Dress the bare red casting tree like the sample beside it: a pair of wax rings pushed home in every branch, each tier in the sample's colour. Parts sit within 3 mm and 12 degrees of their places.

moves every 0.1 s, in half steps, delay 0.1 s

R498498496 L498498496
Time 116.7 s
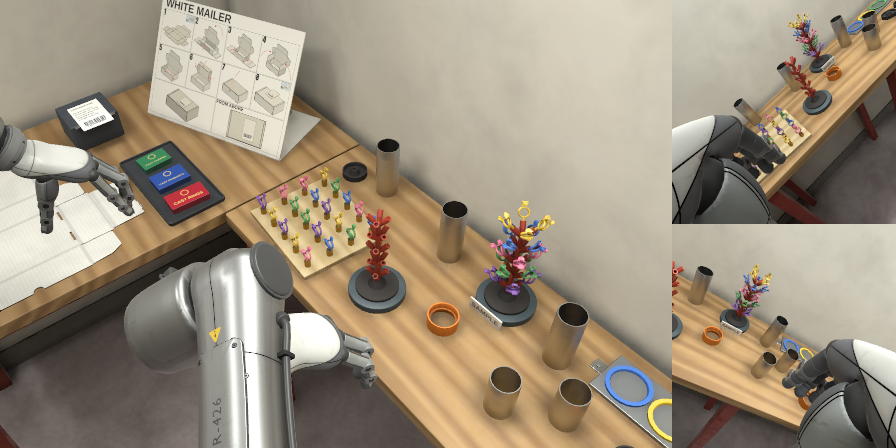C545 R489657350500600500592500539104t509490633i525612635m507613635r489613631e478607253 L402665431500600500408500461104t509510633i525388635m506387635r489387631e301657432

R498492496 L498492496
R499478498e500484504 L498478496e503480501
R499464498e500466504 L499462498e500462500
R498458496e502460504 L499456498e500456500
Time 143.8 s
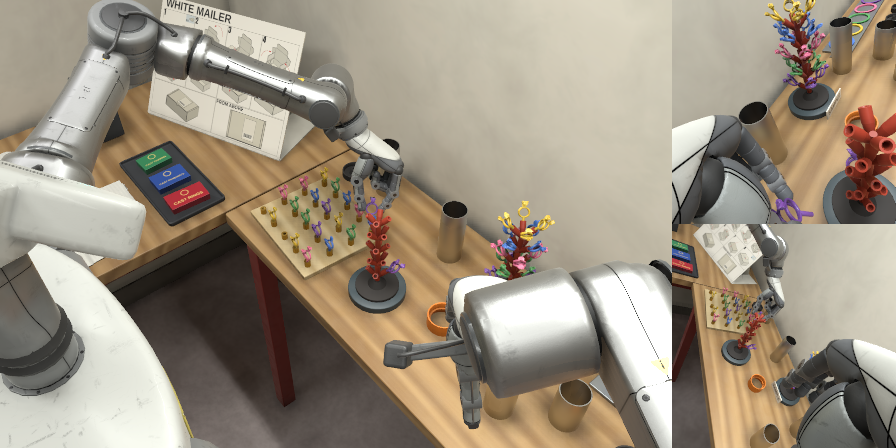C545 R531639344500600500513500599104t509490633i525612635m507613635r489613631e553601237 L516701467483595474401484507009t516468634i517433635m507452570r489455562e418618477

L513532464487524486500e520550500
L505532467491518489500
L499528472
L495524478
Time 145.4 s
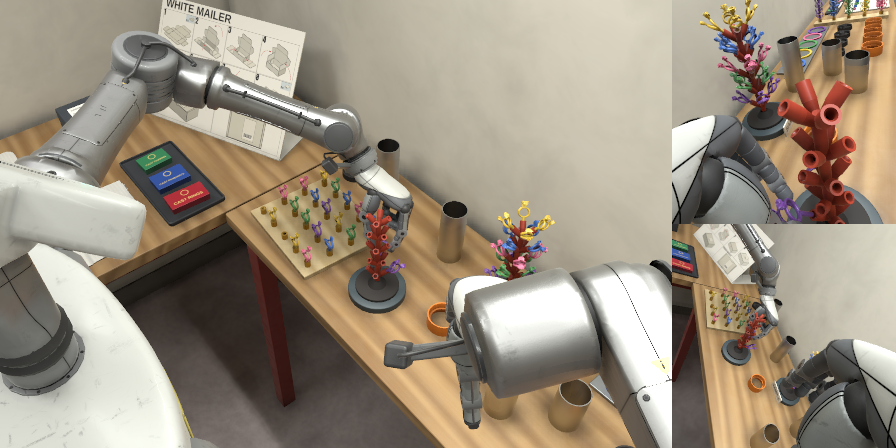C545 R531639344500600500513500599104t509490633i525612635m507613635r489613631e553601237 L520713456486594469404495527009t516468634i517433635m507452570r489455562e423630477

hold
hold
L496504495498500501500
L495508493495500502500
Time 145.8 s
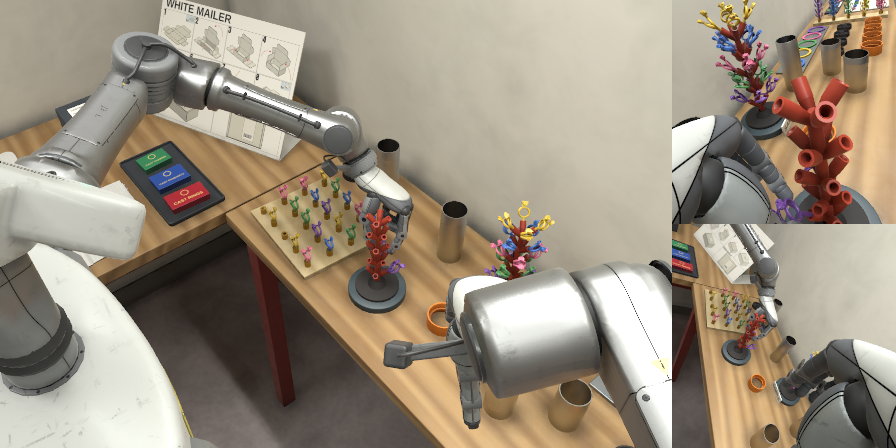C545 R531639344500600500513500599104t509490633i525612635m507613635r489613631e553601237 L520714455486594468404495527009t516468634i517433635m507452570r489455562e423630477

L497508493492500501500
L498506496494500501500
hold
L497500499
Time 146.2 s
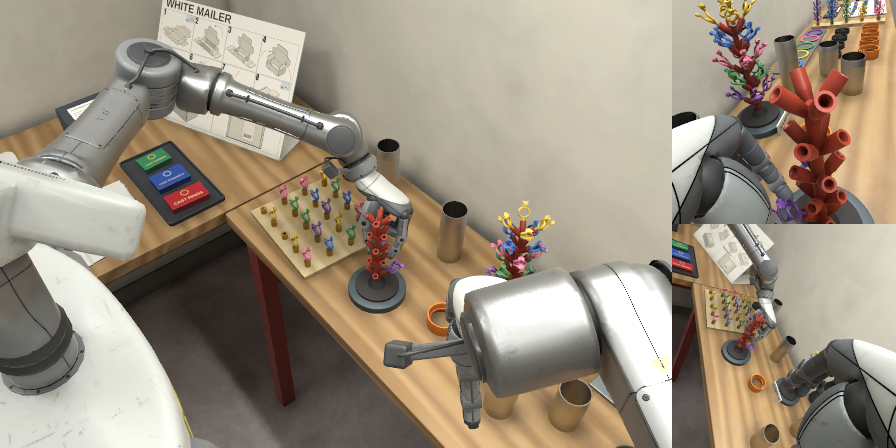C545 R531639344500600500513500599104t509490633i525612635m507613635r489613631e553601237 L519716454485592464404495527009t516468634i517433635m507452570r489455562e423633477

hold
hold
hold
hold
L497500499
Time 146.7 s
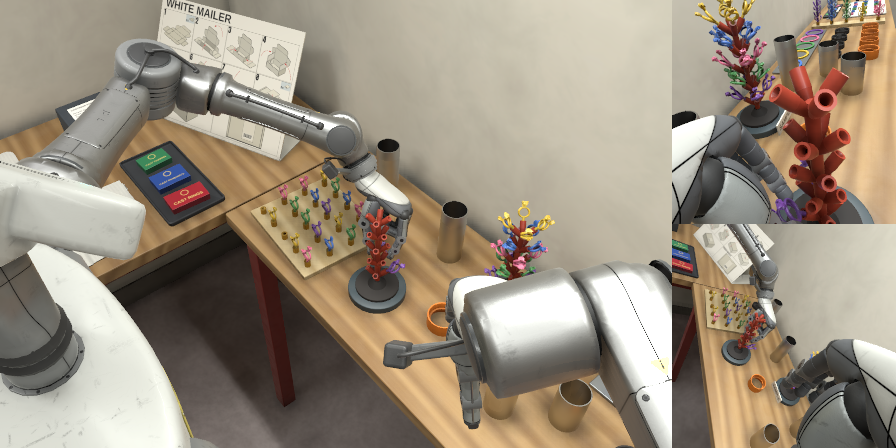C545 R531639344500600500513500599104t509490633i525612635m507613635r489613631e553601237 L519716454485592464404495527009t516468634i517433635m507452570r489455562e423633477

hold
hold
Lt501494499i500505499r500499500
Lt500498500i500502500r500499500
Lt500501500i500499500r500501500
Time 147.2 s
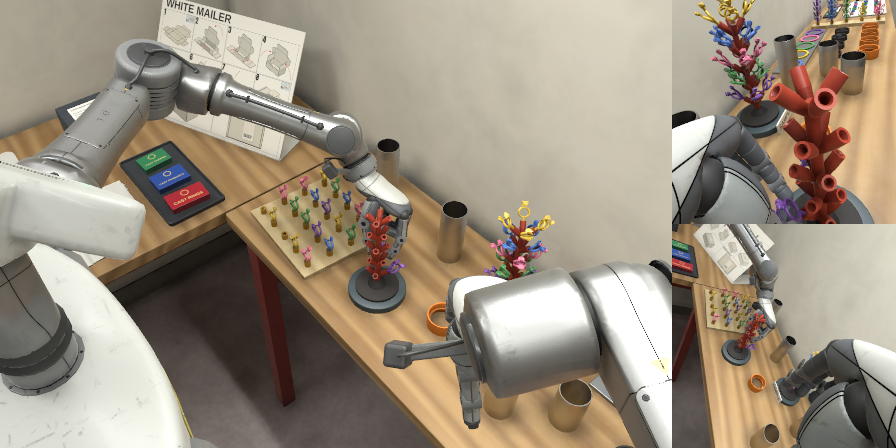C545 R531639344500600500513500599104t509490633i525612635m507613635r489613631e553601237 L519716454485592464404495527009t516468634i517433636m507452570r489455562e423633477

Lr500501500
Lt500501500
Lt500501500i500499500
L497498499t500503500i500497500
Li500496500
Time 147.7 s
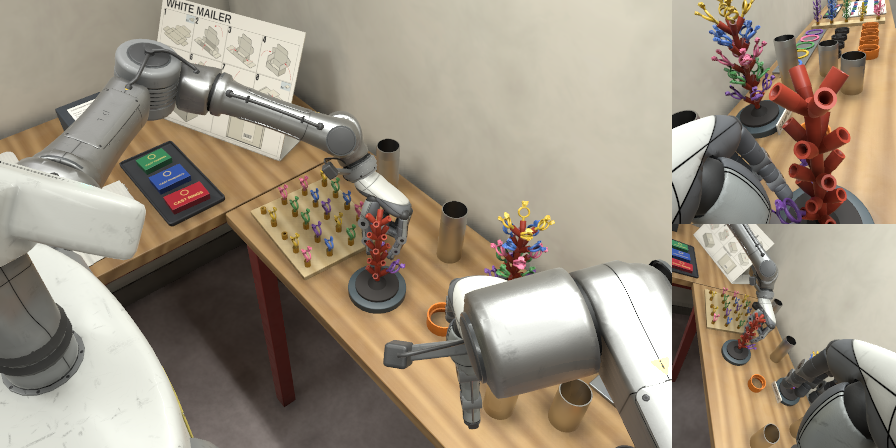C545 R531639344500600500513500599104t509490633i525612635m507613635r489613631e553601237 L519716454485592464404495527012t515470634i517431636m507452570r489455562e423633477

Lm500500502r500500502
Lt500499500m500501506r500501505
L498496501t500499500m500500507r500501506
L500486509m500500502r500501506
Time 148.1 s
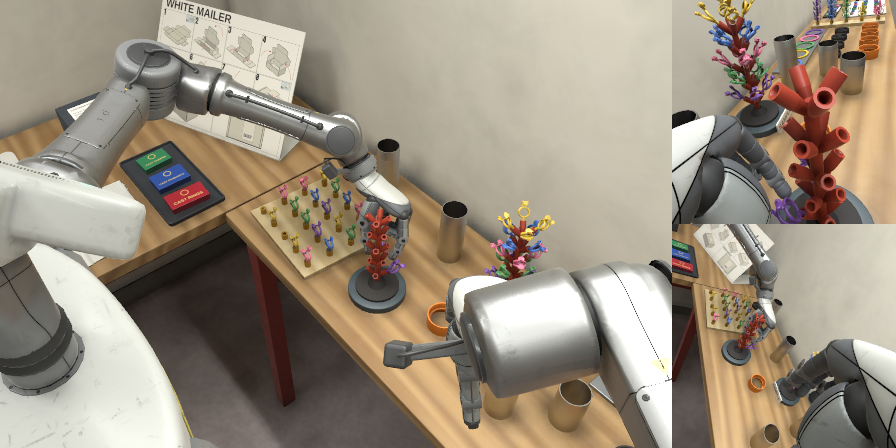C545 R530639344500600500513500599104t509490633i525612635m507613635r489613631e553601237 L519716454485592464404495527016t515472634i517427636m507452572r489456564e423633477

L504474518500502500500i499500500m500500502
L504464529503506497500m499500502r500500503
L502460534508512492500e503484501
L487466536515522485500m500500502
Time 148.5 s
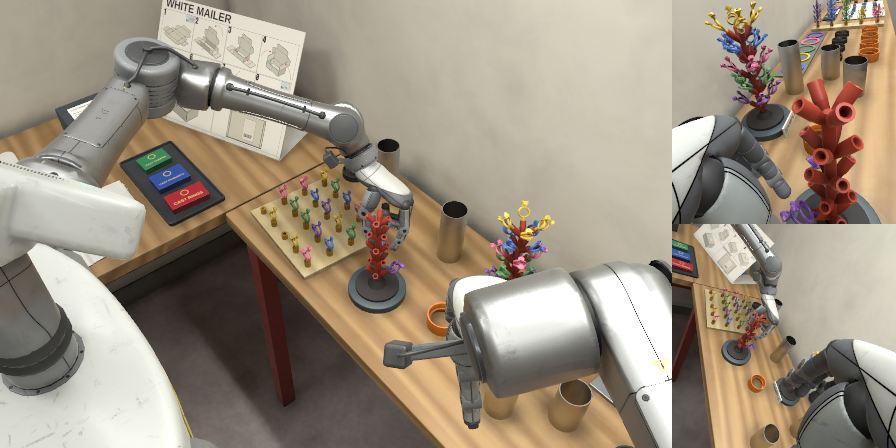C545 R531639344500600500513500599104t509490633i525612635m507613635r489613631e553601237 L520711458485593465404495529015t515471634i516427636m507453577r489457571e423632477

L474478535523532479500m500500502
L459490536528536475500m500500502
L449494533530538474500m500500502
L441502530530536474500
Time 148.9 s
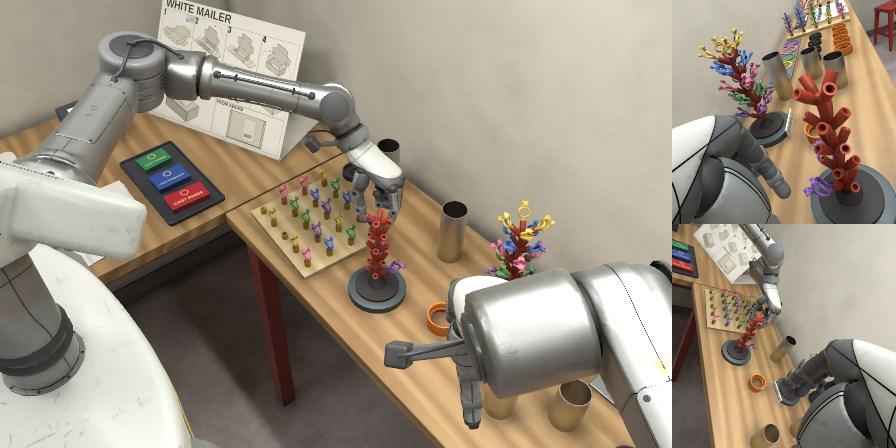C545 R531639344500600500513500599104t509490633i525612635m507613635r489613631e553601237 L516707467493598483413503548015t515471634i516427636m507453579r489457571e416630478

L438504527532536473500
L432508523534534474500e426496500
L428512521532532473500e421492495
L430516515528528475500
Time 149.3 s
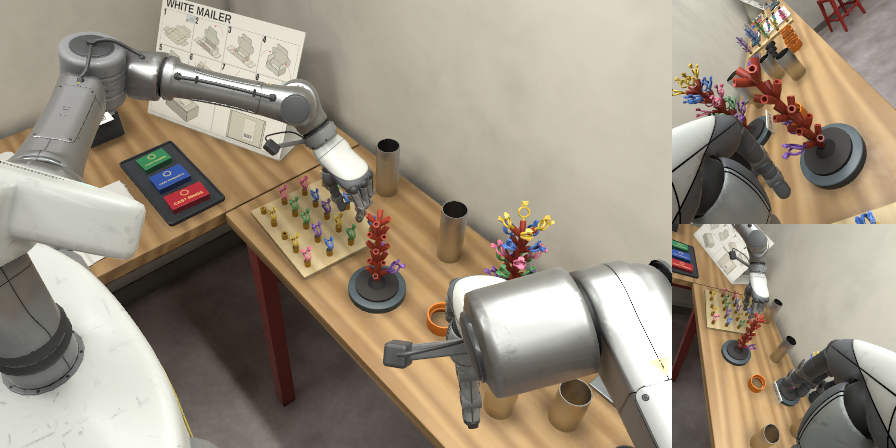C545 R530639344500600500513500599104t509490633i525612635m507613635r489613631e553601237 L503708474512599507429504571015t515471634i516427636m507453580r489457571e400629478

L435518511527524477500
L446518506522518481500
L458518503515514485500
L474520500509508492500
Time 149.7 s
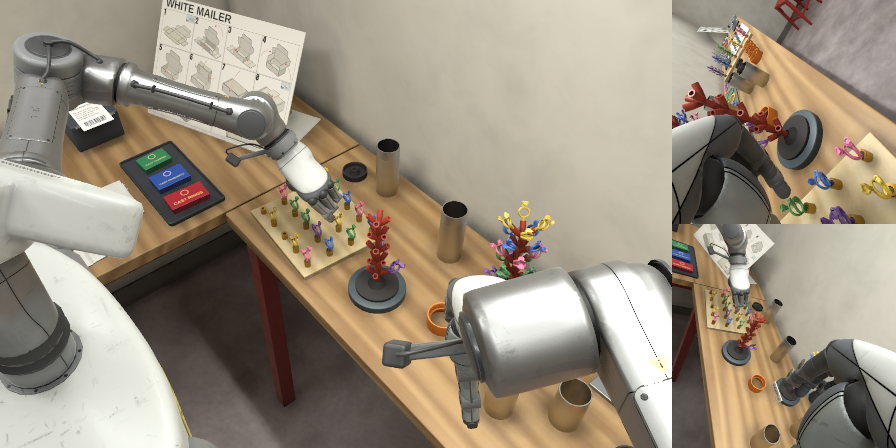C545 R530639344500600500513500599104t509490633i525612635m507613635r489613631e553601237 L490711478531592522444499583015t515471634i516427636m507453580r489457571e384628476

L488520499
L495512498500500500500
hold
hold
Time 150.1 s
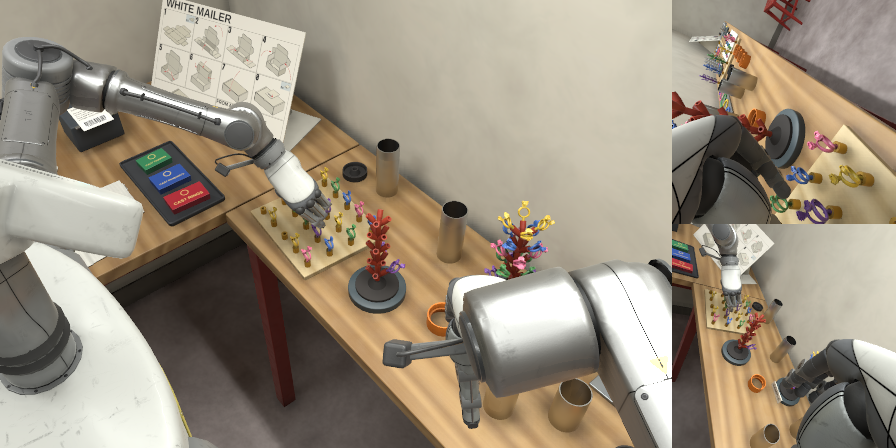C545 R530639344500600500513500599104t509490633i525612635m507613635r489613631e553601237 L487715478536590525447498585015t515471634i516427636m507453580r489457571e381630475

hold
hold
hold
L501498497
hold
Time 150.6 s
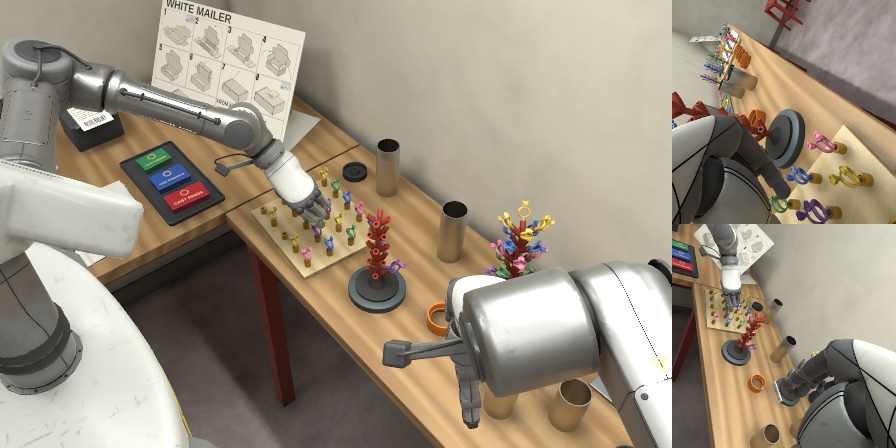C545 R530639344500600500513500599104t509490633i525612635m507613635r489613631e553601237 L487715478536590525447498584015t515471634i516427636m507453580r489457571e381629475

hold
hold
L499520498
L498540496501502497500
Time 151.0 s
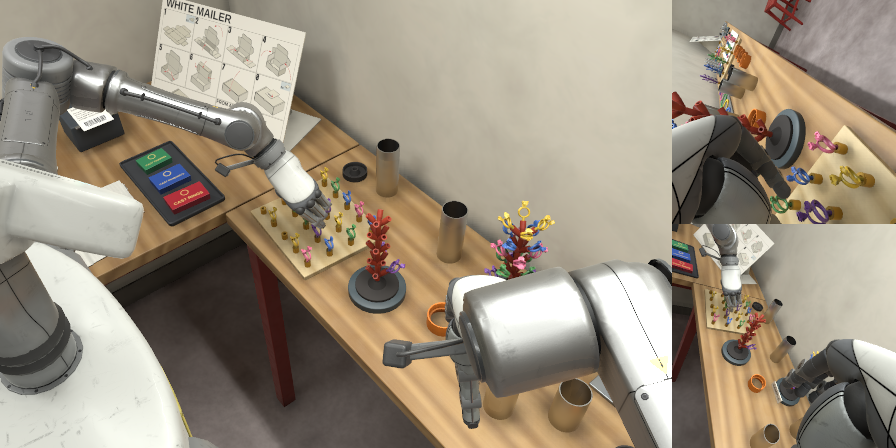C545 R530639344500600500513500599104t509490633i525612635m507613635r489613631e553601237 L487716478536590525447498584015t515471634i516427636m507453580r489457571e381630475

L498542496
L500532500500500500500e512514503
L499516498
hold
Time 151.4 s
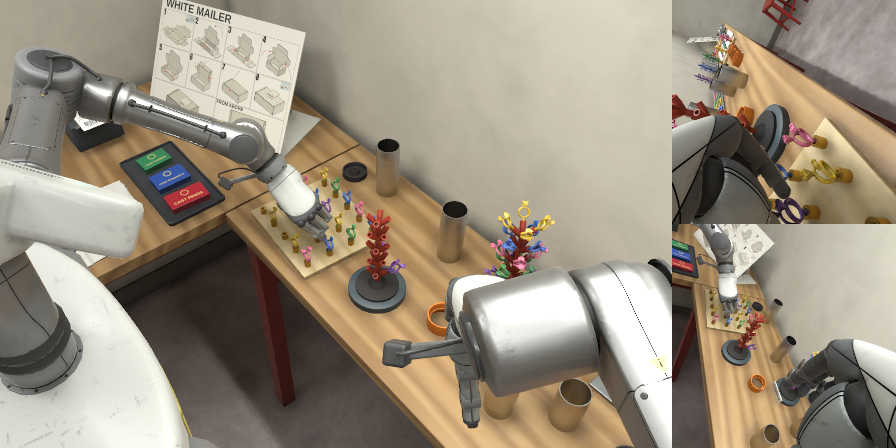C545 R530639344500600500513500599104t509490633i525612635m507613635r489613631e553601237 L487724478537590524447499585015t515471634i516427636m507453580r489457571e383634476

hold
L499498498
Lt500498500i500503500
Lt501495500i501506500
Lt501495500i501507500
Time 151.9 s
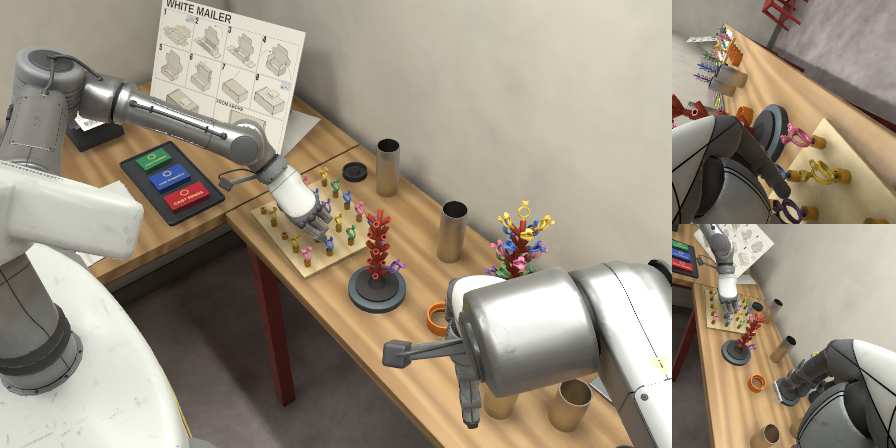C545 R530639344500600500513500599104t509490633i525612635m507613635r489613631e553601237 L487724478537590524447499585015t515471634i516428636m507453580r489457571e383634476

Lt501495500i501507500
Lt500497499i500504499
Lt501493498i501508497m500500497r500500497
L497496499t501492498
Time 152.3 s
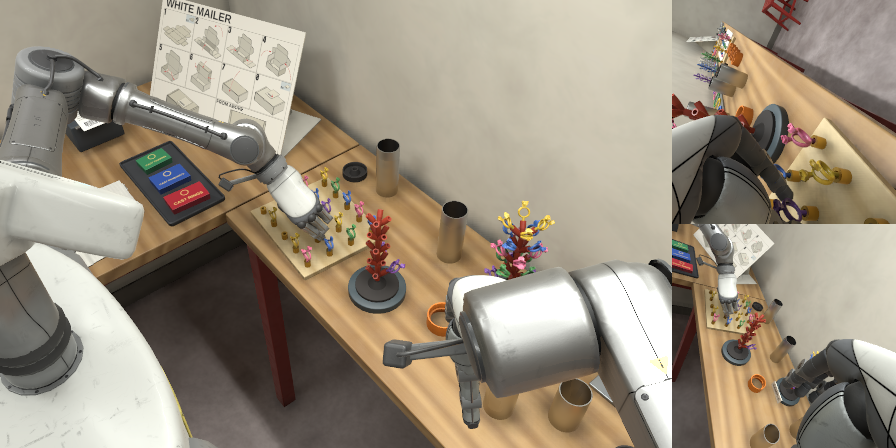C545 R530639344500600500513500599104t509490633i525612635m507613635r489613631e553601237 L487724478537590524447499585010t515468635i517432637m507453580r489457571e383634476

L497482499t501490498i501509498m500500496r500500497
L499464498t501491498m500500497r500500497
L501450497504498500500t501492498m500500497r500500497
L498448496508496503500t500492498m500500497r500500497
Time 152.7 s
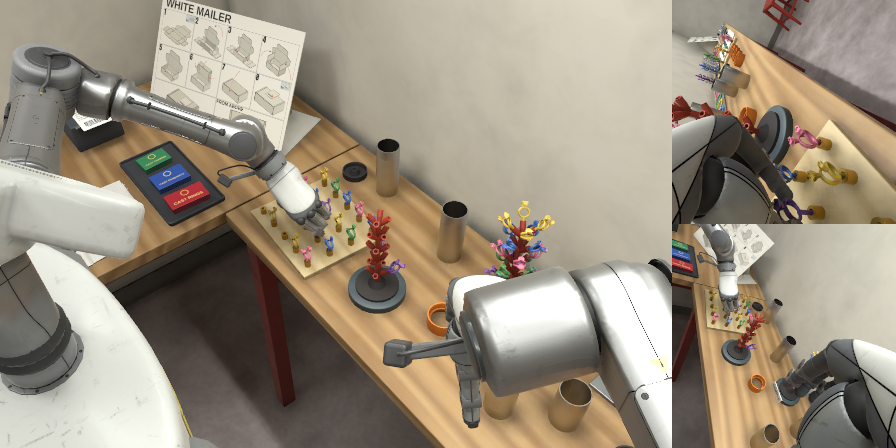C545 R530639344500600500513500599104t509490633i525612635m507613635r489613631e553601237 L487721478537590524447499585008t516467634i517433636m507453576r489456567e382632476

L498460496512492508500
L500476496515490509500t500492498m500500497r500499497
L502484495517488508500
L500486496517488508500t500492498m500500497r500499498
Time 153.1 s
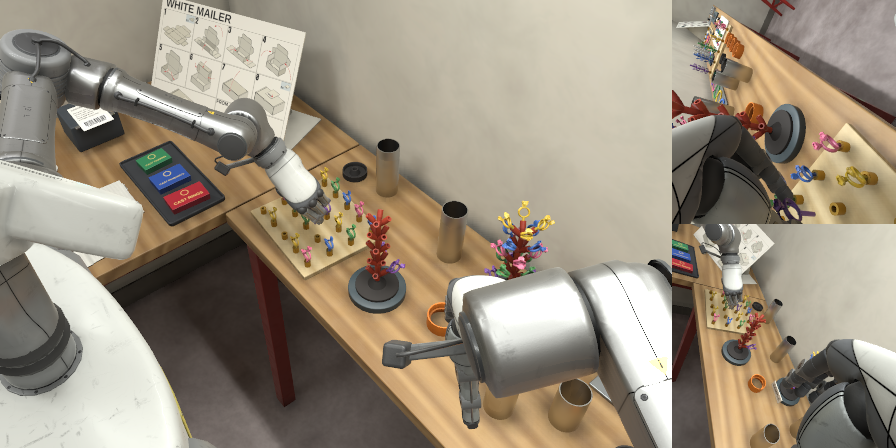C545 R530639344500600500513500599104t509490633i525612635m507613635r489613631e553601237 L487712478531589533443489581009t516467634i517433636m507452573r489456564e381626475

L499488494518488507500
L499490494520486506500
L499494492524482509500
L500496489529476511500
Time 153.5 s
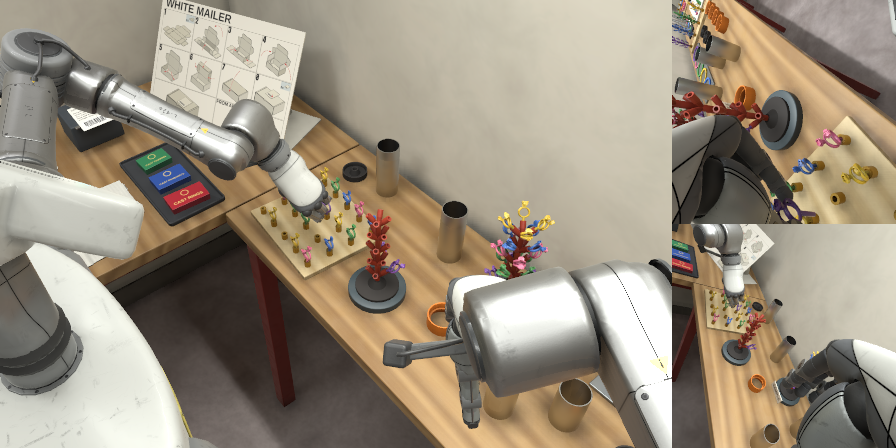C545 R530639344500600500513500599104t509490633i525612635m507613635r489613631e553601237 L487710477522585548437475573009t516467634i517433636m507452570r489455562e381627475

L504498483534472509500
L507504475537468504500
L510508458534468494500
L515510443528472484500e550580500
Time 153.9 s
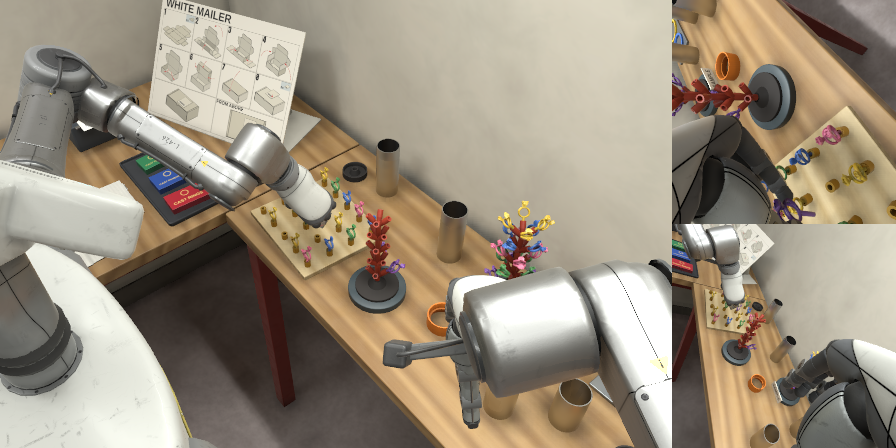C545 R530639344500600500513500599104t509490633i525612635m507613635r489613631e553601237 L487710475505572569426456551009t516467634i517433636m507452570r489455562e387636477

L520510426523478473500e550588494
L528508414519484468500
L535502406515490465500
L539498400515496465500
